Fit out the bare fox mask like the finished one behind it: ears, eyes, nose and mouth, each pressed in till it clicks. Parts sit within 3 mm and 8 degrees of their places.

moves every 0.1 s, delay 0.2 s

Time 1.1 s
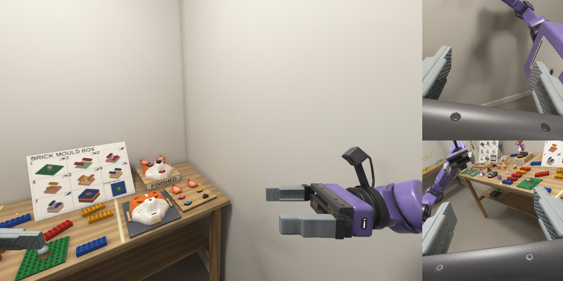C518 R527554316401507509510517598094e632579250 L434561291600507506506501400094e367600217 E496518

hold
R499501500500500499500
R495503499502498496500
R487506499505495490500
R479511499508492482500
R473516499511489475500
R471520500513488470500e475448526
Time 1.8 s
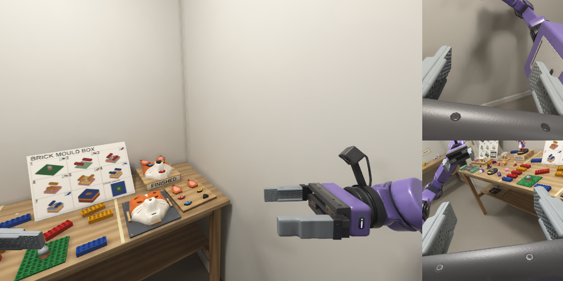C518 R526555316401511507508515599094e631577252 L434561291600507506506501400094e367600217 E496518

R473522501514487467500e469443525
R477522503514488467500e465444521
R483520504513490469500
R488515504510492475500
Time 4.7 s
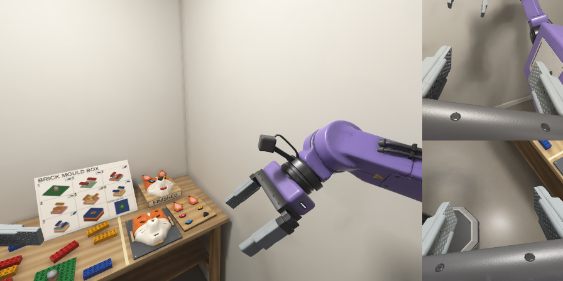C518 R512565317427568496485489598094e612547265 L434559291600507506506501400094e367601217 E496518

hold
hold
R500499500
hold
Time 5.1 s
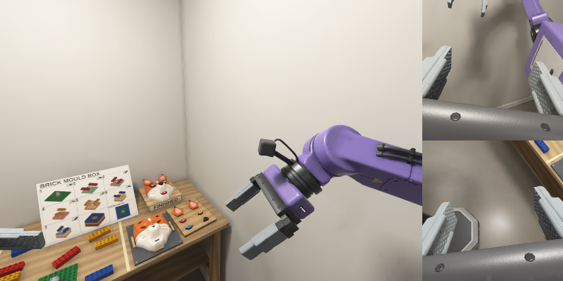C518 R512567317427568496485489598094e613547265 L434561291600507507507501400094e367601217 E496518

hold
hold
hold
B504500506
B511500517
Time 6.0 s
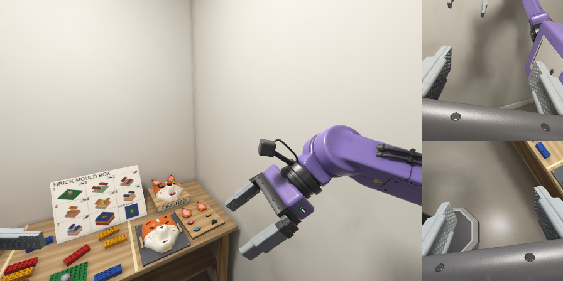C518 R512567318427568496485489598094e613547262 L434561292600507507506501400094e367601219 E496518

B543503567
B546503572
L498500500 B548503575
R498500500 B548503576
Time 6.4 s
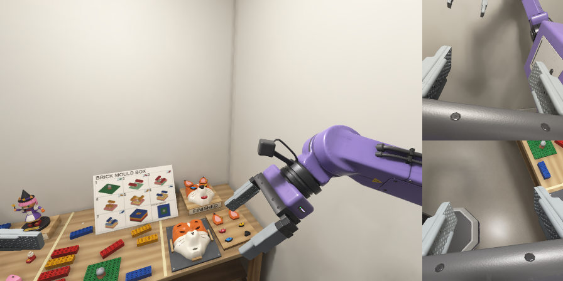C518 R511567317427568496485489598094e614546259 L434561291600507507506501400094e367601218 E496518

B547504576
B546503573
B543503566
B538503559
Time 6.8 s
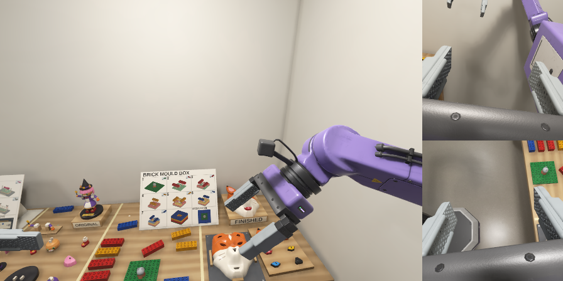C519 R511567317427568496484490598094e614546259 L433561291600507507506501400094e367601217 E496518

B531502551
L501499498 B525502538
B518501527
R502499497 L502499498 B511501516
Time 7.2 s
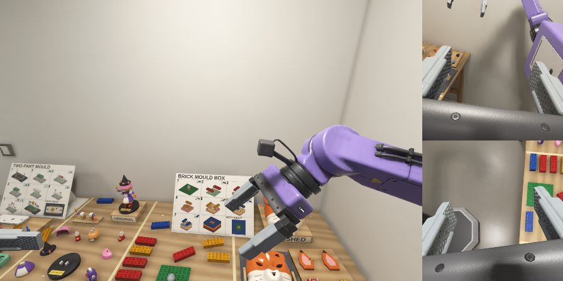C519 R511568317427568496484490598094e614546261 L434561291600507507506501400094e368601216 E496518

R503499498
hold
L502499498
hold
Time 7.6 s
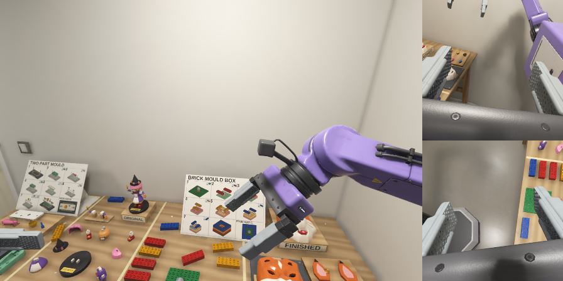C519 R512567317427568496484490598094e613546264 L434561291600507506506501400094e368601216 E496518

hold
hold
hold
hold
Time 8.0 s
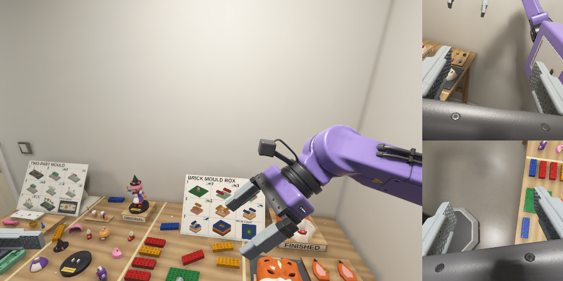C518 R512567317427568496485489598094e613546265 L434561291600507507506501400094e368601217 E496518

hold
hold
hold
B500500500
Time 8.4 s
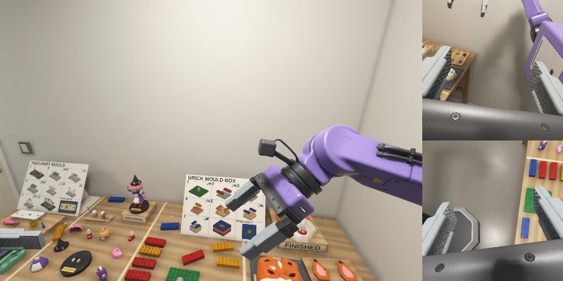C518 R512567317427568496485489598094e613546265 L434561291600507506506501400094e367601217 E496518

E486510
E459530
E425555
E397576
E382586
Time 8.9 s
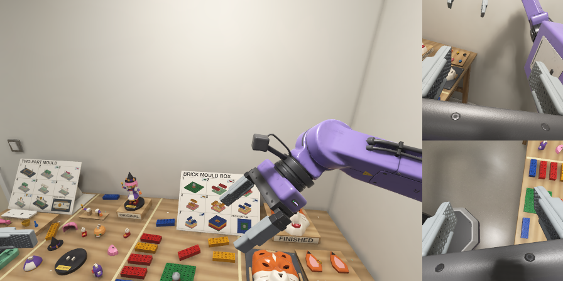C521 R507566318427568492479489597094e611545271 L431560288599507512512501401094e368600210 E493520

E386583
E408567
E443542
hold
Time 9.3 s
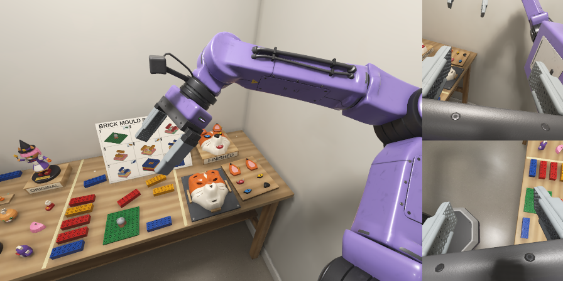C540 R465558313438568461438489578094e579537316 L410552252584507554554501416094e389592155 E467540

hold
hold
hold
hold
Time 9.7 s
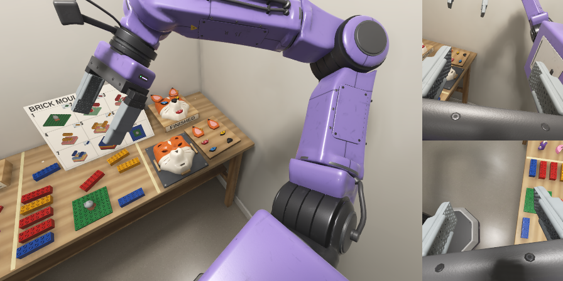C548 R449555306447568450424489565094e560534332 L407549236572507570570501428094e405588136 E456548

hold
R504500508500501500500
R508501519500502500500
R515502535500505500500
R521504548499507500500
R524505559499510500500
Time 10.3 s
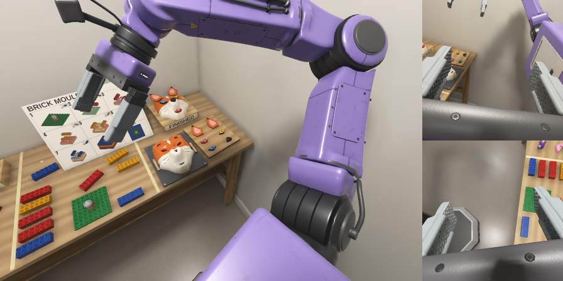C548 R450555308447568450425489565094e561535332 L407549236571507570570501428094e405588136 E455548

R525506565499513500496e522523504
R523508567499516499500e520523504
R522509568499517499494
R520511569498518499500
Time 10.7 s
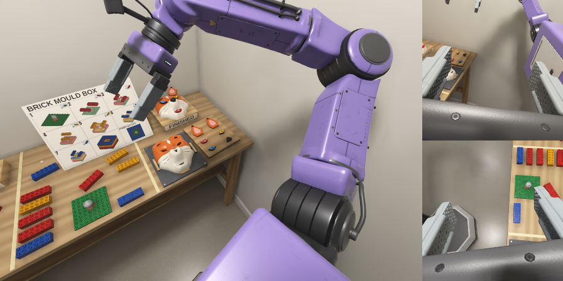C548 R457556325442568455432490572094e568541333 L407549235571507570570501428094e405588136 E455548

R518513570498519500500
R516516571499519500500
R515519571499519500496
R515523569499519500500
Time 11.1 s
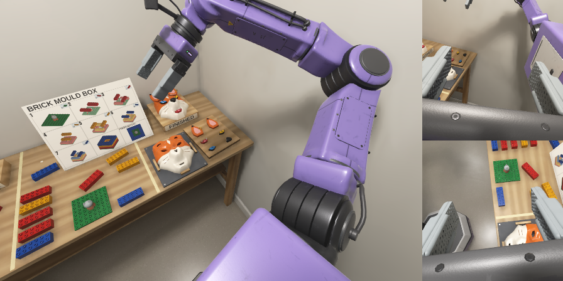C548 R464560348434567465447492585088e573547334 L407549235571507570570501428094e405588136 E455548

R515527567499519500500
R516533564499519500500e503515504
R518538560499519500500e505519504
R521543556499518501500
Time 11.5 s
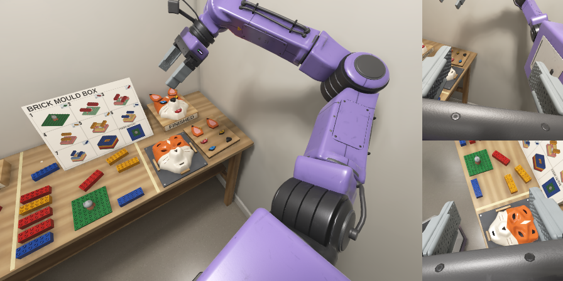C548 R469567370428566479466494594084e574551335 L407549235571507570570501428094e405588136 E455548

R522547552499516501500
R524551548499515501500
R524553544500515500500
R525554540500514500500
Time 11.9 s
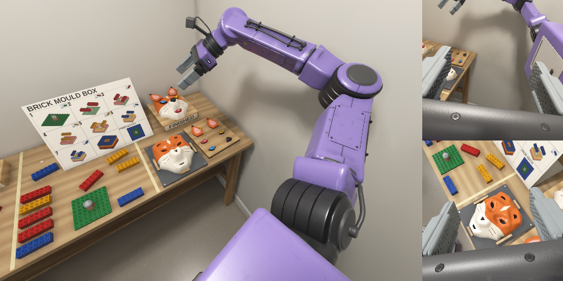C548 R475580389425565492485495599084e576557336 L407549235571507570570501428094e405588136 E455548

R526556538500513500500
R526557536499513501500
R526558534499513501500
R526559533499513501500
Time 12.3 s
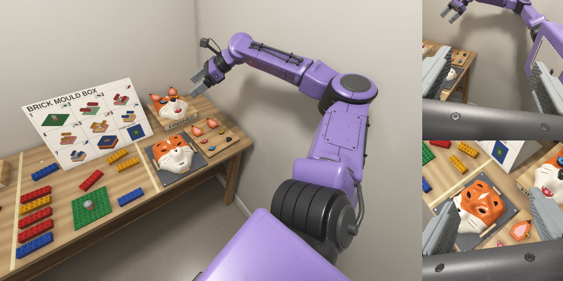C548 R483598403424565503501496600084e578563336 L407549235571507570570501428094e405588136 E455548

R527559532500513500500
R527559531500513500500
R527560530500514500500
R527560530499516501500
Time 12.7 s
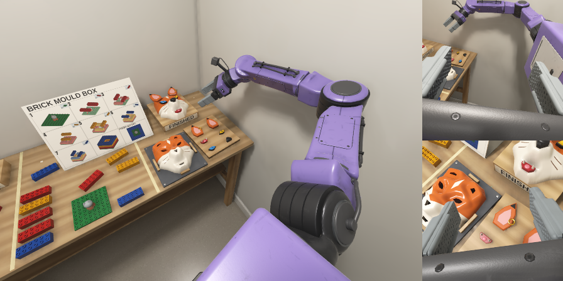C548 R492617414425564513515498599084e578567337 L407549235571507570570501428094e405588136 E455548

R527560530499517501500
R525557529499519501500
R522552527500520501500
R500500501500500500500
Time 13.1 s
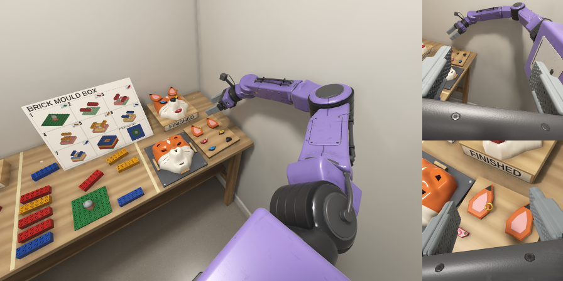C548 R501637424427564525532499595084e574571340 L407549235571507570570501429094e405588136 E455548

R500501501
hold
hold
hold
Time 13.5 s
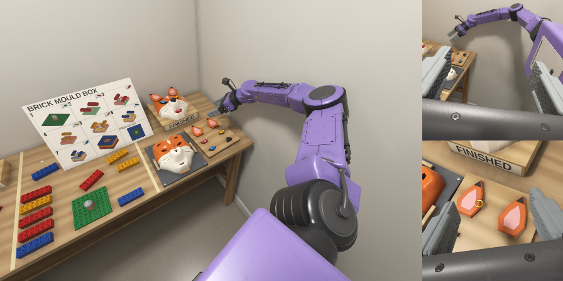C548 R502641426428564528536499593084e573572341 L407549236571507570570501428094e405588136 E455548

R500500500
R495501497500503500500
R490503494500508500500
R485504492500514500500
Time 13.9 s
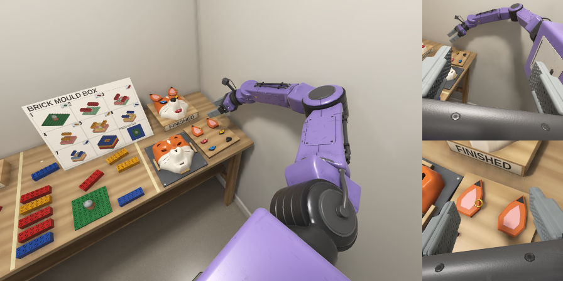C548 R502641426428564528536499593084e573572341 L407549236571507570570501428094e405588136 E455548

R482503491500519500500
R481503490500522501500
R481503490500523501500
R483505491500524501500
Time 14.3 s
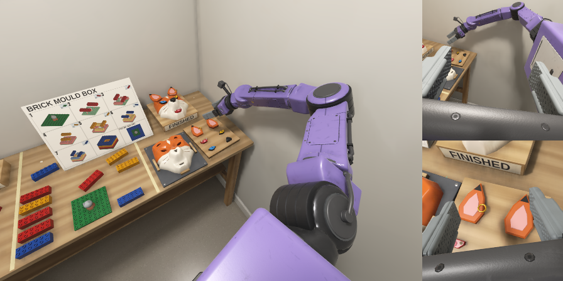C548 R497642424434564539550499586084e574569339 L407549236571507570570501428094e405588136 E455548

R487506492500525501500
R488509492500525501500
R489511492501525500500
R489514492501525500500
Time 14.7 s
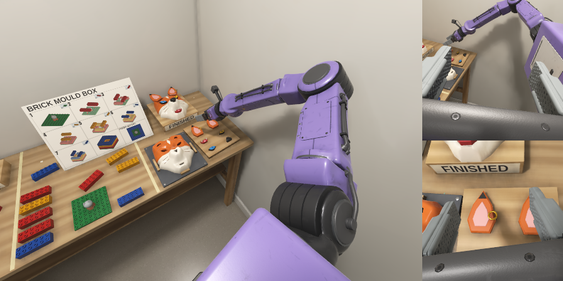C548 R491644420446564555572500570084e566558341 L407549236571507570570501428094e405588136 E455548

R490516492500525500500e426481500
R492517494500525500500e428489497
R493515495500523500500
R496514496500519499500
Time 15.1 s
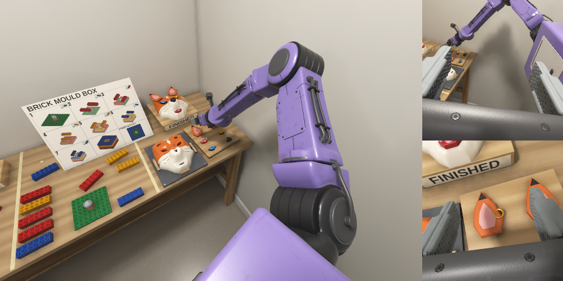C548 R488649418464563568588501547084e545548342 L407549236571507570570501428094e405588136 E455548

R498511497500514500500
R500507498500509500500
hold
R500501500
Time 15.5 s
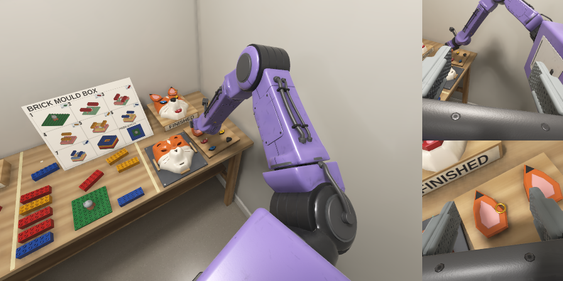C548 R487653417479563575596500527084e528547341 L407549236571507570570501428094e405588136 E455548

hold
hold
hold
hold
R498508499500499500496
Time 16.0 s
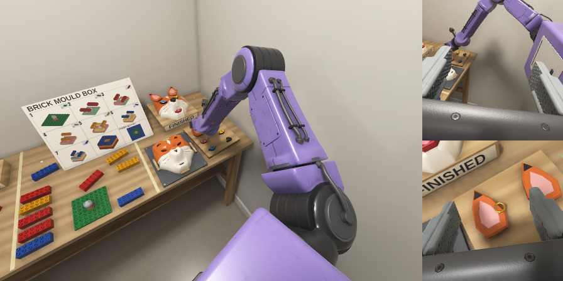C548 R487653417481563575597500525084e525548341 L407549235571507570570501428094e405588136 E455548

R495517498500499500489
R492527497
R492531497500500500495
R493529497
R497524498e490520503
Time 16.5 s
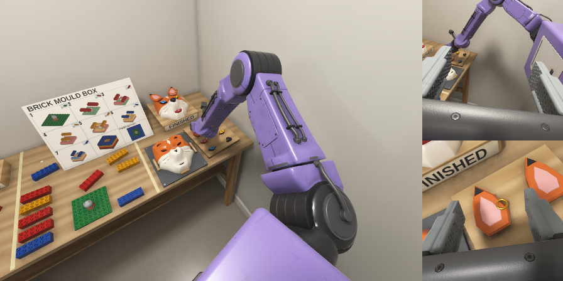C548 R486658417480563575597500525073e524551342 L407549235571507570570501428094e405588136 E455548

R499519499e493516502
R500515499
hold
hold
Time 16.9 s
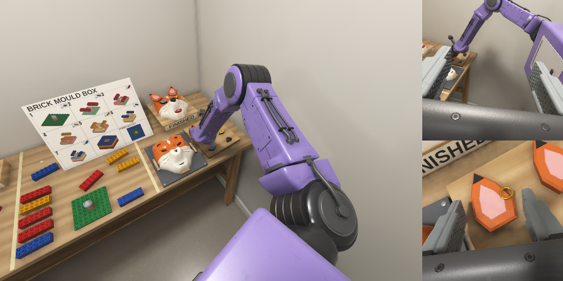C548 R484666416480563575597500525068e521558343 L407549235571507570570501428094e405588136 E455548

hold
hold
R500500499500500500460
R500501500500500500460
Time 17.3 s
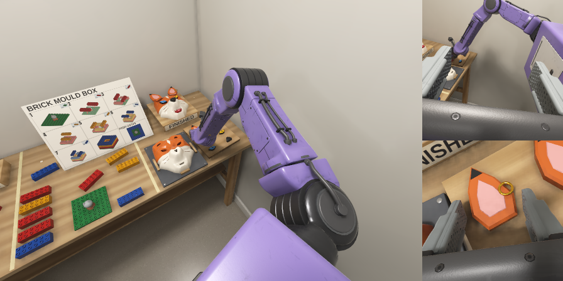C548 R484668416480563575597500525068e520560343 L407549235571507570570501428094e405588136 E455548

R500501500500500500460
R500500500500500500490
R500500500500500500490
R500500500500500500490
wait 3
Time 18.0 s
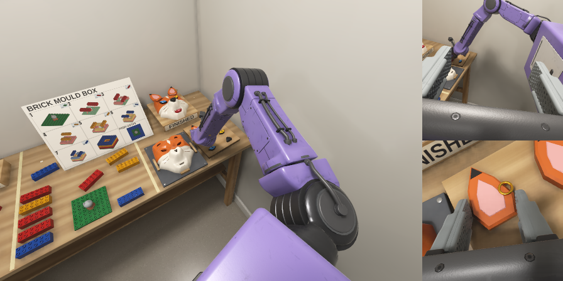C548 R484668416480563575597500525053e520560344 L407549235571507570570501428094e405588136 E455548

hold
R500495500
R500488500
R498476500500502500500
R494467499500506500500
R482462494500511500500
R468461491500515499500
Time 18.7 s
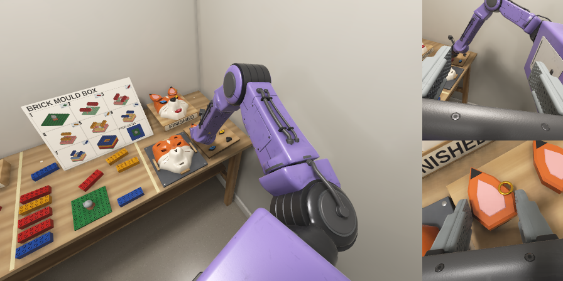C549 R484664416481563575597500524053e521557343 L407549235571507570570501428094e405588135 E455548

R455466487500518499500
R447473485500520499500
R447484484500520500500
R452493484500519500500
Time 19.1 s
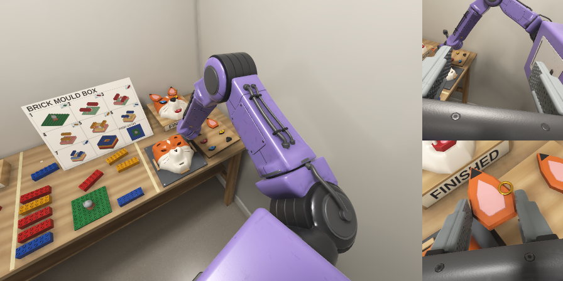C548 R473652413494563577600500508053e510549336 L407549236571507570570501428094e405588136 E455548

R466502487500516500500
R479506491499512500500
R490506495
R496503498500503501500
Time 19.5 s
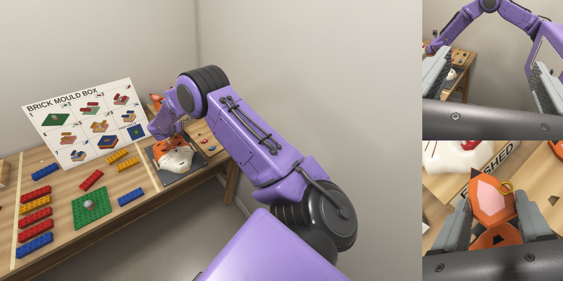C548 R459649409510563577599499487053e496552328 L407549236571507570570501428094e405588136 E455548

hold
hold
hold
hold
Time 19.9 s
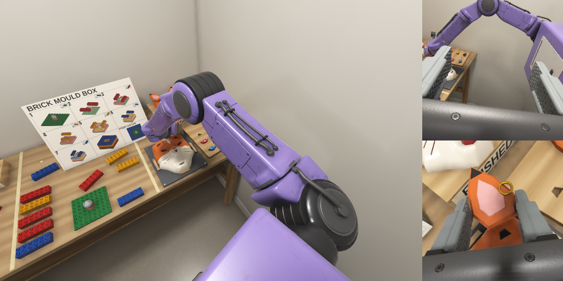C548 R457650408513563577599500483053e494556328 L407549235571507570570501428094e405588136 E455548

R500506494
R499513488
R499518487e489509494
R499519490e490511495
R499517495e493512498
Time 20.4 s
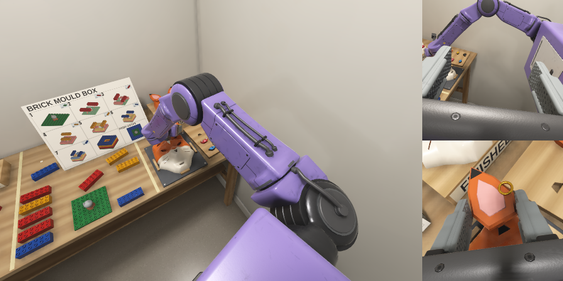C548 R457653406513563577599500483053e493556327 L407549235571507570570501428094e405588136 E455548

R499514497
R500511500
R500511499
R500513500
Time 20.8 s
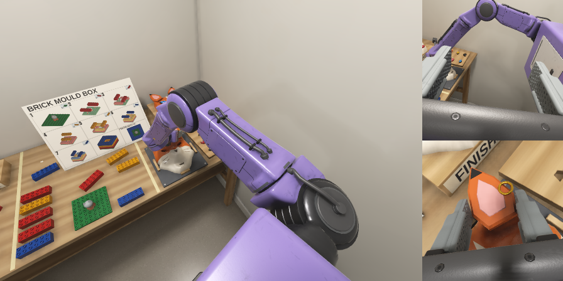C548 R457659404513563577599500483053e491560326 L407549235571507570570501428094e405588136 E455548

R500515499
R501519499
R501523499
R501524499
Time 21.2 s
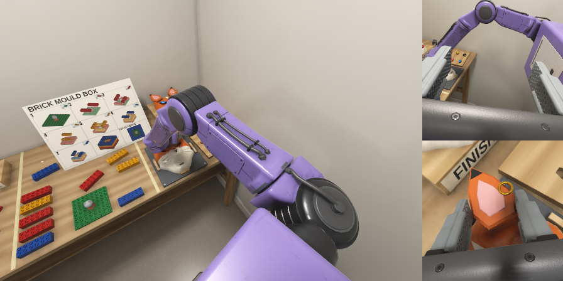C548 R456661405513561578599500483053e490563328 L407549236571507570570501428094e405589137 E455548

hold
R501517500
R501511500
R501506500
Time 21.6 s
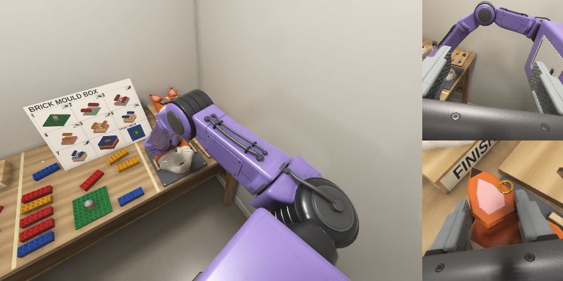C548 R456662406513560579599500484053e489566328 L407549236571507570570502428094e404589137 E455548

R501501500
R501499500
R501497500
R500495500
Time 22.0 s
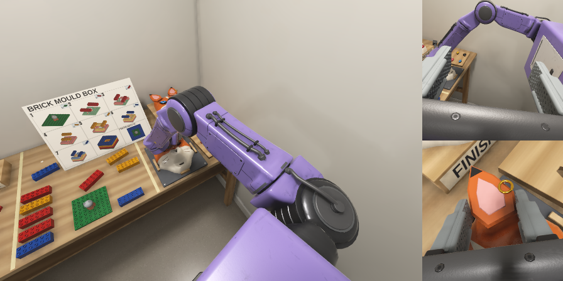C548 R456661404513562578599500484053e490563327 L407549236571507570570501428094e405588136 E455548

R500494501
R500495500
hold
hold
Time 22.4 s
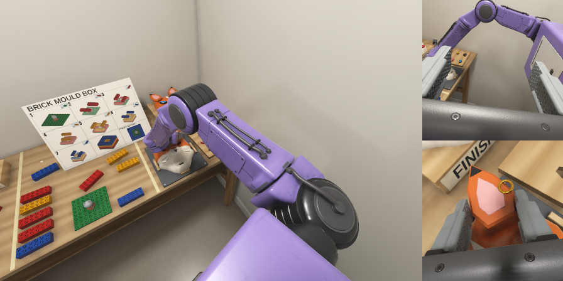C548 R457660404513563577599500483053e491562327 L407549235571507570570501428094e405588136 E455548

R500499500
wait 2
R500501500
R500503500
R500504500
R500504500
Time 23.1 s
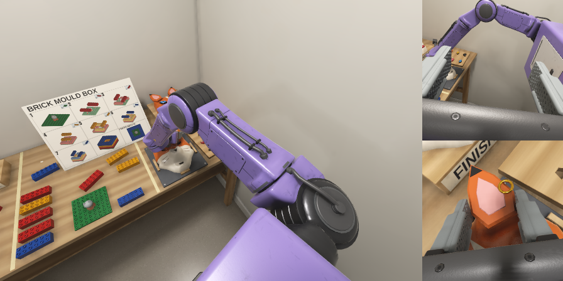C548 R457660404513563577599500483053e491562327 L407549235571507570570501428094e405588136 E455548

R500503500
R500501500500500500510
hold
hold
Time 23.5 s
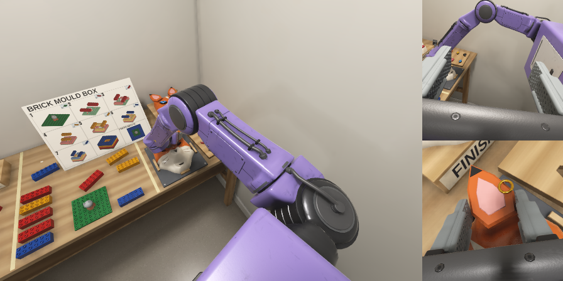C548 R457661404513563577599500483054e491563327 L407549235571507570570501428094e405588136 E455548

hold
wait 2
R501492500
R502482501500499500510
R512472508500495500500
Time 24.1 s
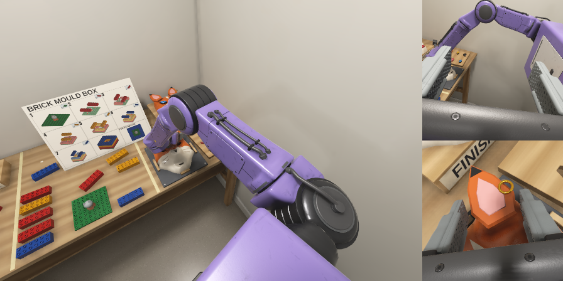C548 R457661404513563577599500483063e491563327 L407549235571507570570501428094e405588136 E455548

R524469515500491500510e518464503
R540476523500488500500
R552487529500487500500
R559497532499488500500
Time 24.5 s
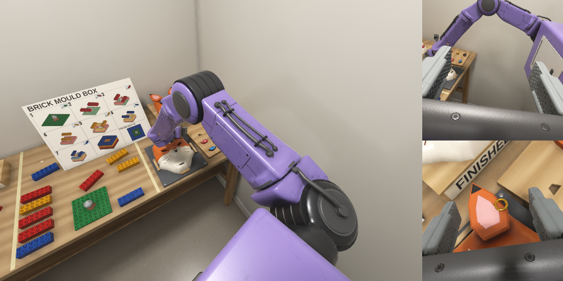C548 R461653407508562578599500490083e494555327 L407549236571507570570501428094e405588136 E455548

R562503534499488500500
R562507534499489500500
R562509533500489500500
R559511531500488500500
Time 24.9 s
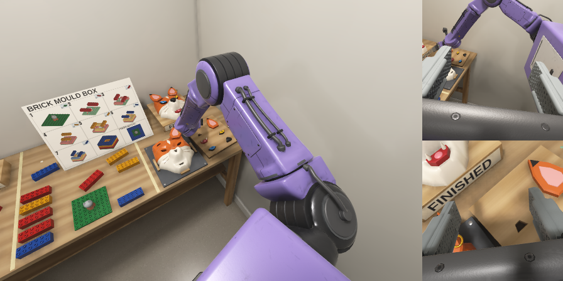C548 R480651418497563578600500504083e506548333 L407549235571507570570501428094e405588136 E455548

R554512529500487500500
R542512524500488500500
R530512517500490500500e544518511
R517509509501493500500
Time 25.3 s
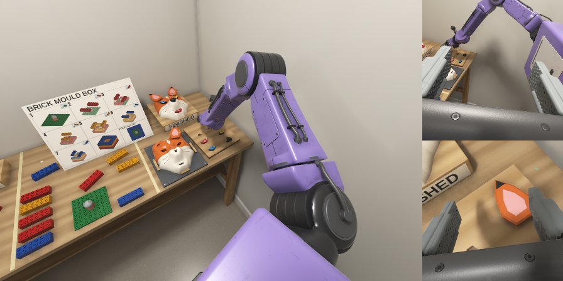C548 R499655428487563576599500517083e527551342 L407549235571507570570501428094e405588136 E455548

hold
hold
hold
hold
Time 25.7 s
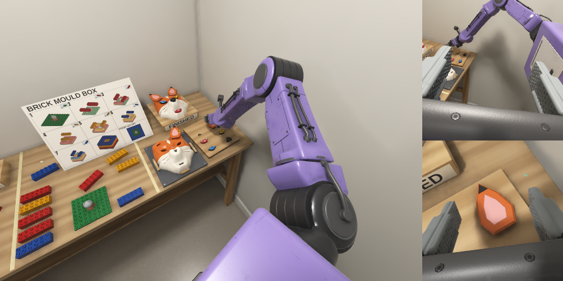C548 R504658431481563575597500525083e539556345 L407549235571507570570501428094e405588136 E455548

hold
R500506501500500499495
R499513501499500499487
R499519501
R499522500500499500500
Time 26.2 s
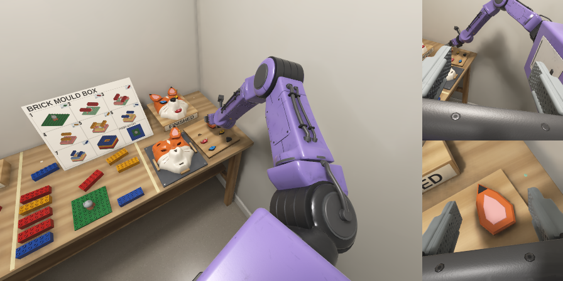C548 R505658431481563575597500525078e539556345 L407549235571507570570501428094e405588136 E455548

R500520500
R500517500
R500513500
R500510499
